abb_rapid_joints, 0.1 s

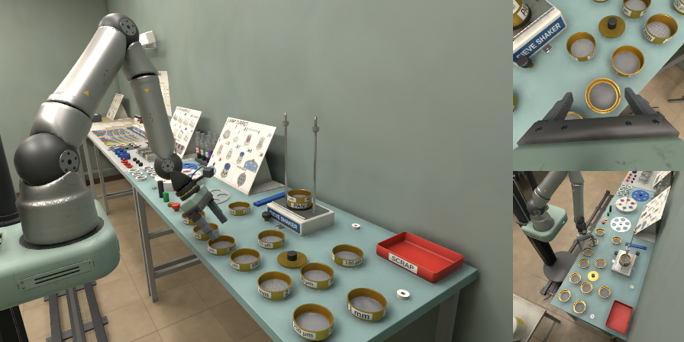R joints -42 41 -27 144 40 -23 26, 413 -2 67, 44 -38 -82, -66 -75 -1, 98. Torso joints 578. Base. Camera 44 -810 500, 51 81 -29, 84 -54 -3
MoveAbsJ [-42.4,40.7,-26.8,144.4,39.6,-22.9,25.9], vmax, fine, tool0;
g_MoveTo 97.6;
Set_torso [578.2];
Set_base [0.0,0.0,0.0];

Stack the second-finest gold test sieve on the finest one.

MoveAbsJ [-42.7,41.1,-26.4,145.1,40.5,-23.2,26.5], vmax, fine, tool0;
